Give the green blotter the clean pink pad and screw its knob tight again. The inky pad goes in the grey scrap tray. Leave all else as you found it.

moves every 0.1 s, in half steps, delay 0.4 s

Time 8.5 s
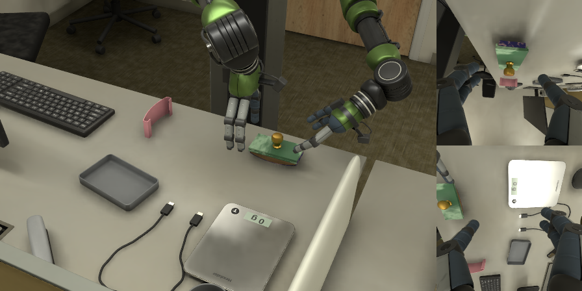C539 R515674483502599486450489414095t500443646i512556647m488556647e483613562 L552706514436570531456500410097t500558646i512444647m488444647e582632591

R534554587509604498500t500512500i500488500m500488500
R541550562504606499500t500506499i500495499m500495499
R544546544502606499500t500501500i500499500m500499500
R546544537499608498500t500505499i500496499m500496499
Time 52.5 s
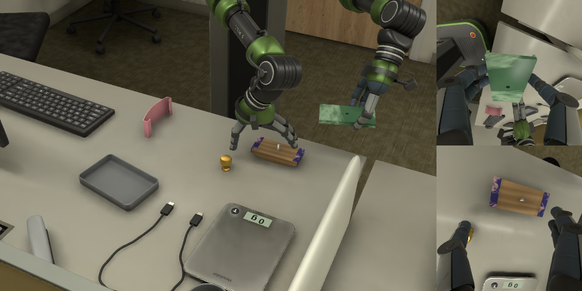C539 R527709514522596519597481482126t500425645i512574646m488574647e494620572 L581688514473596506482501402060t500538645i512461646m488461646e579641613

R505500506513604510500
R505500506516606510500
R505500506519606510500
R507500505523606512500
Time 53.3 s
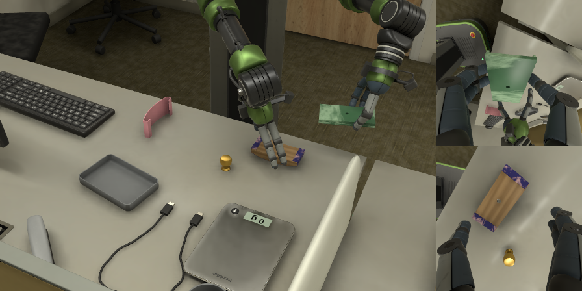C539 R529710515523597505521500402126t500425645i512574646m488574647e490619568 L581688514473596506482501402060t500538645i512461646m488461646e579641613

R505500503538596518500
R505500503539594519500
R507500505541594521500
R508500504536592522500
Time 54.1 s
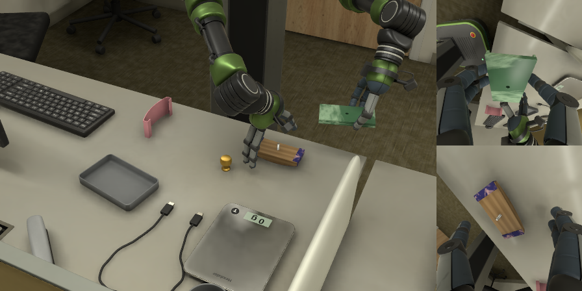C539 R532711516516597520420525445126t500425645i512574646m488574647e485620567 L581688514473596506482501402060t500538645i512461646m488461646e579641613

R507500505516586528500
R507498505511570522500
R504498505507548515500
hold
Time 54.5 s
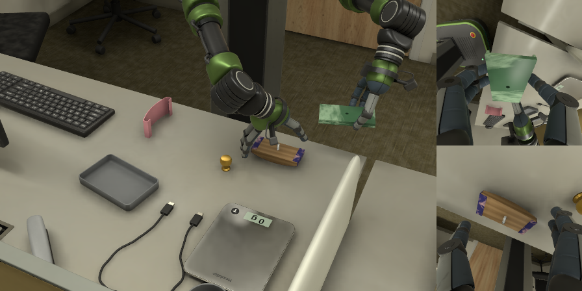C539 R533711516515594530401515504126t500425645i512574646m488574647e483626577 L581688514473596506482501402060t500538645i512461646m488461646e579641613

hold
hold
hold
hold
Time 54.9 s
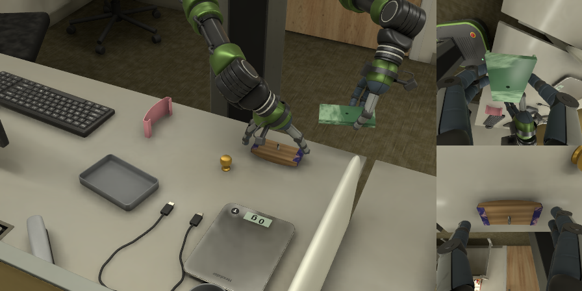C539 R535711517515594531409501541126t500425645i512574646m488574647e482630583 L581688514473596506482501402060t500538645i512461646m488461646e579641613

R500498503
hold
R498498504
hold
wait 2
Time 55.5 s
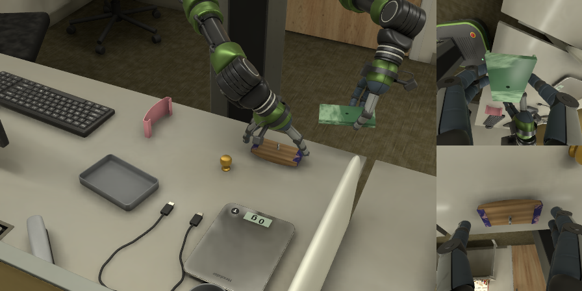C539 R535711517515594531410500543126t500425645i512574646m488574647e482631584 L581688514473596506482501402060t500538645i512461646m488461646e579641613

R501512504501500502500
R504526507503500503500
R505536512504500505500
R506538513
R505532512
R502524512
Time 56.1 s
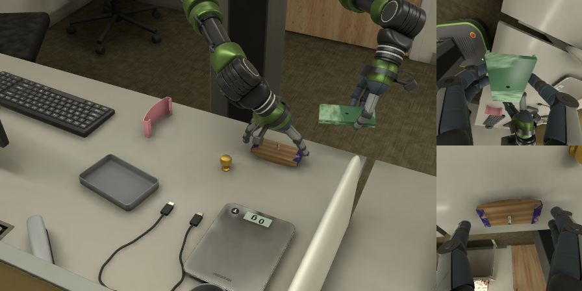C539 R535713517514594532410499543126t500425645i512574646m488574647e482630583 L581688514473596506482501402060t500538645i512461646m488461646e579641613

R501514507
hold
hold
hold
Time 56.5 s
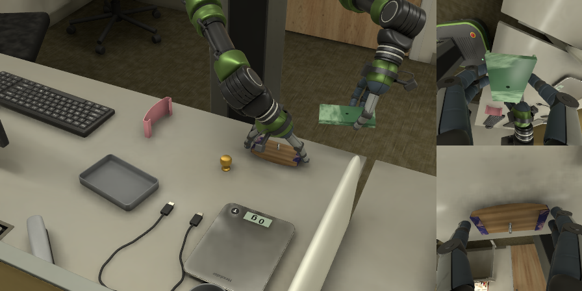C539 R536718519513593533410497543126t500425645i512574646m488574647e483629581 L581688514473596506482501402060t500538645i512461646m488461646e579641613

hold
Rt500506500i500494500m500495500
hold
Rt500505500i500495500m500496500
Rt500501500i500499500m500501500
Rt500506502i500496502m500497501
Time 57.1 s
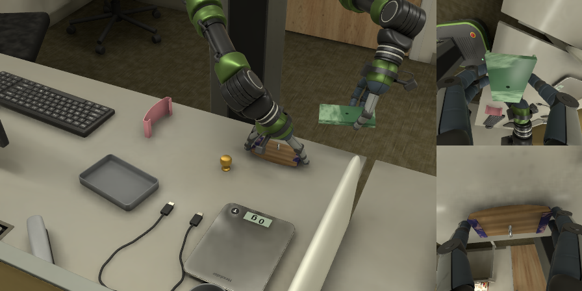C539 R536720519513593533410497543126t500425645i512574646m488574647e484629581 L581688514473596506482501402060t500538645i512461646m488461646e579641613

Rt500511504i500492503m500492503
Rt500514504i500488503m500489503
hold
hold
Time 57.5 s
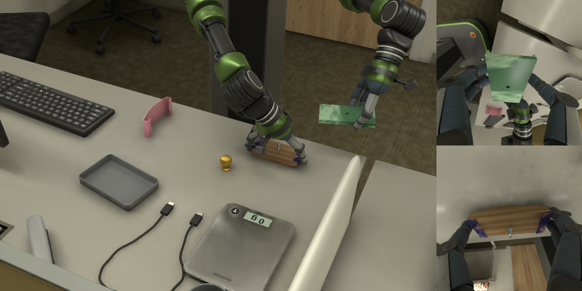C539 R536720519513593533410497543123t500430645i512569646m488570647e484629581 L581688514473596506482501402060t500538645i512461646m488461646e579641613

hold
R501496504490494503500
R504490505477486506500
R506486508462476511500
R509482511451470513500
R510482512445466515500
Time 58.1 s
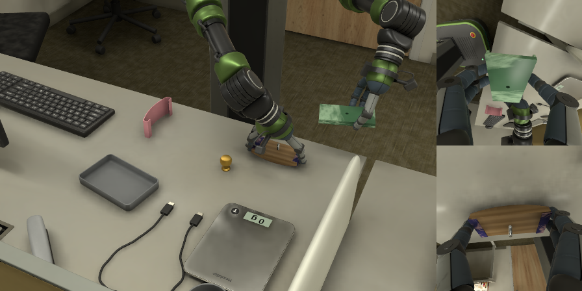C539 R536720519513594533410497543119t500432646i512568647m488568648e484629581 L581688514473596506482501402060t500538645i512461646m488461646e579641613

R510482515442464515500
R507484515439464512500
R504486517440464509500
R503490519440464506500
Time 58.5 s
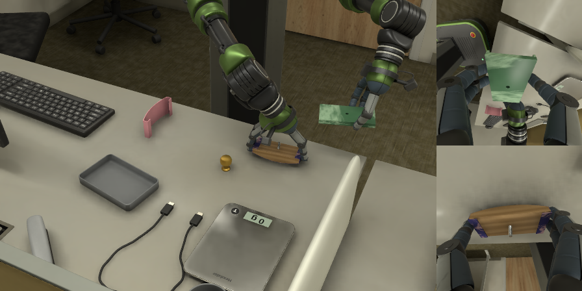C539 R537718519505598518406499533119t500432646i512568647m488568647e483633589 L581688514473596506482501402060t500538645i512461646m488461646e579641613

R500492521440464503500
R497496521439464499500
R494498521439464496500
R491502521440464493500
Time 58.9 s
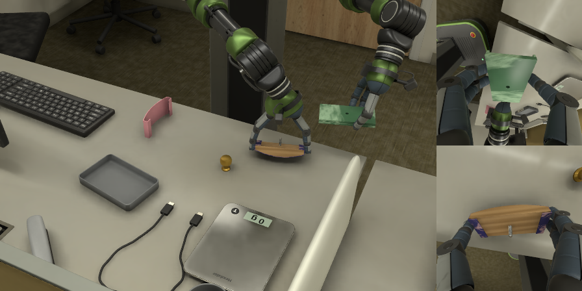C539 R538716521498598480401500511119t500432646i512568647m488568648e477639607 L581688514473596506482501402060t500538645i512461646m488461646e580641612

R488504520440464490500
R484506518440464488500
R481508518443466485500
R480512514446468482500
